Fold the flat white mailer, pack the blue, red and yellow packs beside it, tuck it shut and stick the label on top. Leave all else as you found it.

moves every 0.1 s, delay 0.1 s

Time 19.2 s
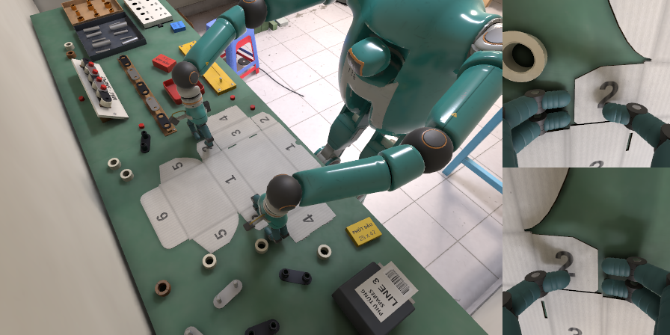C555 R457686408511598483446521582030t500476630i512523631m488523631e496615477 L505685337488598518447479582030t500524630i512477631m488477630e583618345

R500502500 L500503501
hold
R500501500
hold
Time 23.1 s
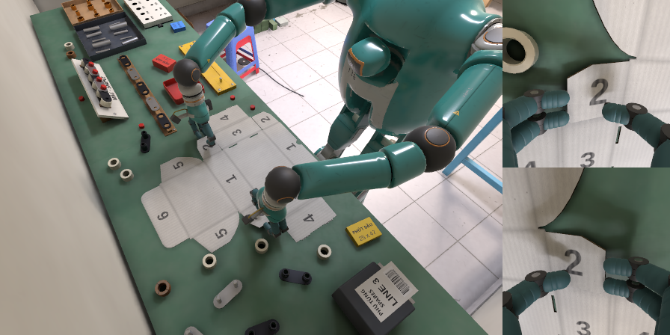C555 R460681406512598482446522582032t500476630i512525631m488525632e495612478 L504680340489598518446479582032t500524629i512476631m488475632e583615344

R508483488i500496499 L493483511m500504498
R510484486 L491484513
R511486484i500495499m500495499 L490487516501500501500i500504498m500505498
R512490483498499498500i500495499m500495499 L488489518502500502500i500504499
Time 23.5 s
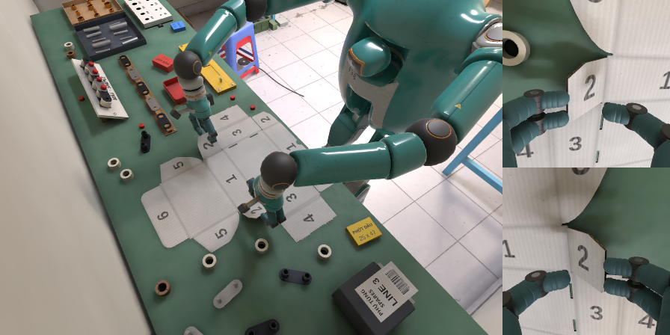C555 R462673402512598482446521582031t500476630i512524630m488524630e496608475 L501672344488598517446479582031t500524629i512477630m488476630e581611345

R512493482497499497500m500496499 L488492519504500502500
R513495482495500496500 L488494518506500503500
R512497483493500495500m500499501 L488497517507500504500i500500502
R510499485492500494500i500501502m500501502 L489499516509500506500i500498502m500500502
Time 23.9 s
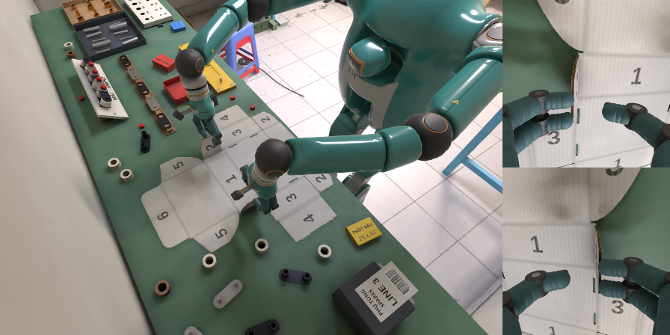C555 R467669395517596475447530580026t500476630i512518628m488519628e496608473 L496668351484596524447471580026t500524629i512482628m488481628e579610347

R510501486490500493500i500503503m500502503 L490501514510500507500i500496503m500499503
R509503487488500493500i500504503m500504503 L492503512511500507500i500495503m500497503
R507506489488500492500i500505503m500505503 L492506511512500508500i500494504m500496504
R506510490488500492500i500506503 L493510510513500508500i500497501m500494504
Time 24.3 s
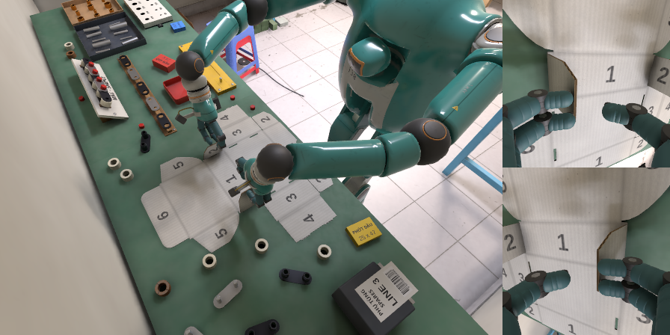C555 R471670389526588461451547574028t500476630i512521631m488521631e496613475 L492669357475589539451454574028t500524629i512478631m488479630e581615346

R506510490488500492500i500504501m500502500 L494510509512500508500i500499500m500496502
R506512492488500492500 L495512508512500508500
R505513494490500493500m500500499 L496513506510500507500
R503513495492500495500i500501500 L497513505508500505500
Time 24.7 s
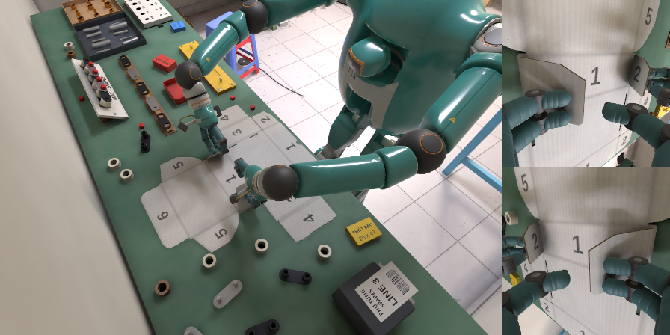C555 R474674385536577447458564564031t500476629i512524631m488523631e497621476 L490673361465577553458436565031t500524629i512477631m488477632e583623347

R502512496495500497500 L498512504505500503500m500499500
R502511497 L498512504
R502508497i500500499 L498508503
R501506498502500501500 L499506502499500499500m500499499
